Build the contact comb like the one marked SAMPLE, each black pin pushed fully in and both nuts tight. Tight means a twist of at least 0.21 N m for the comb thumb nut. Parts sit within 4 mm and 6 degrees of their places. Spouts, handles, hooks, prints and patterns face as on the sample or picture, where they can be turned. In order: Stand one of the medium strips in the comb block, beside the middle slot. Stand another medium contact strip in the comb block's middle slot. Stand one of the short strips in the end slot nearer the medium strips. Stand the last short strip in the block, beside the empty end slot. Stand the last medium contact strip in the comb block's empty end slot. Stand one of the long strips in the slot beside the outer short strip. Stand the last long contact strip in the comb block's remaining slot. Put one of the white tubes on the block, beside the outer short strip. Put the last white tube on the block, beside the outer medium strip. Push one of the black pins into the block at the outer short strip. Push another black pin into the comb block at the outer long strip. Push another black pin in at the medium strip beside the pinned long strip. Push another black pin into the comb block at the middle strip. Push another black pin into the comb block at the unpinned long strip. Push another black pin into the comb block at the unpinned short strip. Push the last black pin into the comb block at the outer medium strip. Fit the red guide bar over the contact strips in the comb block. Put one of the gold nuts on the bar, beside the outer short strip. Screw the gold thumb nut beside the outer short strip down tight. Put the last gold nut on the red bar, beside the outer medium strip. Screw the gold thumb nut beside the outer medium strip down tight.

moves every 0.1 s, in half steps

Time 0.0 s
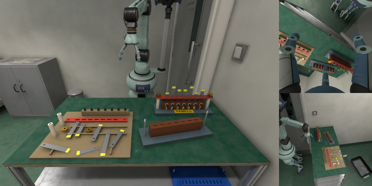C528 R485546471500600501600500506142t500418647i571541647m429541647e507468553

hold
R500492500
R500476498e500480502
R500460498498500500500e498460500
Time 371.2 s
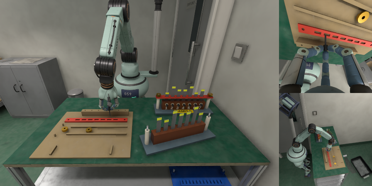C528 R458596395491597520404486523008t500486646i512507646m493504643e470482449

R584510478462500490500
R582510478462500490500
R582510478464500490500
R581508476464500490500
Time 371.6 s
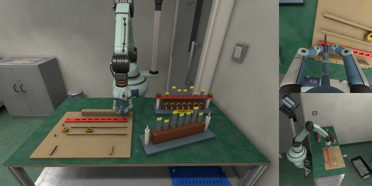C528 R476599390498600492403500525008t500486646i512507646m493504643e477476456

R585508476462500490500
R587510477462498490500
R585512478464498488500
R583512476463498486500
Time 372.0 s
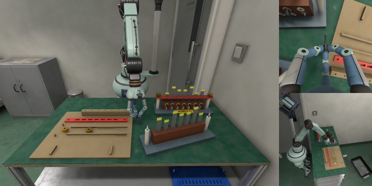C528 R495601384506594465404514523008t500486646i512507646m493504643e483474458

R577514475464498488500
R571512476465498487500
R560516482471498487500
R547526488478496488500
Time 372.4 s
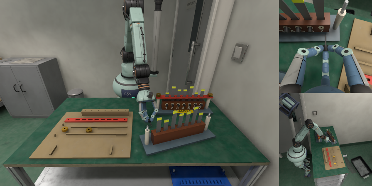C528 R508603379513583446405526517008t500486646i512507646m493504643e489477456

R525524492487496492500
R510512496
hold
hold
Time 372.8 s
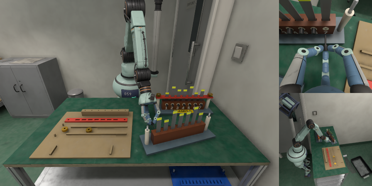C528 R512607378517579442406530514008t500486646i512507646m493504643e490480452

hold
hold
hold
R498500498
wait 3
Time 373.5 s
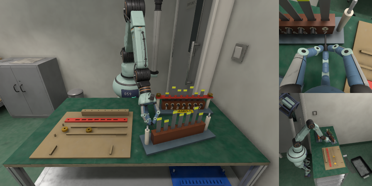C528 R511607378517579442406530514008t500486646i512507646m493504643e490480452

R504504487
R508506476
R507504479
R504500489
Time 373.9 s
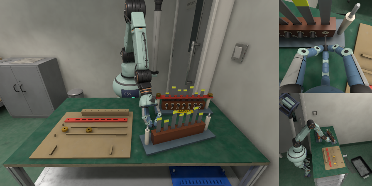C528 R512607374517580442406530514008t500486646i512507646m493504643e491482451

R503498493
R501500494
R501502494
R501500494
